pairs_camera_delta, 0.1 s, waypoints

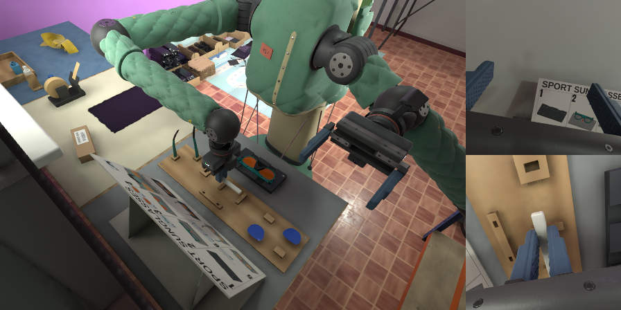R -35 65 822, -5 66 75, 67 -54 51, 12. L 161 32 413, -71 56 -42, -70 -55 45, 110. Camera 719, 5 -66 -75

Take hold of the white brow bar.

R: position x=+40 y=-21 z=+21 rotation rx=+0.4 ry=-0.1 rz=-0.3 grip=-12 | L: position x=+0 y=+0 z=+0
